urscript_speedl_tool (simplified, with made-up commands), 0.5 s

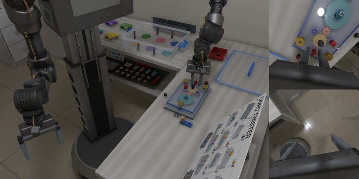R -362 694 503, 4 97 -26, -80 -13 -58, 110. L 285 742 925, 0 100 0, -97 0 26, 28. Base. Camera 789, -3 64 77, 100 4 0

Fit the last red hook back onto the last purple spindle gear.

right: speedl(in_tool([0.000, 0.000, 0.000, 0.00, 0.00, 0.00]), a=5)
right: rq_move(0)
left: speedl(in_tool([-0.032, -0.026, -0.107, 0.00, 0.00, -0.61]), a=5)
left: rq_move(190)
set_base([0.000, 0.000, 0.000])
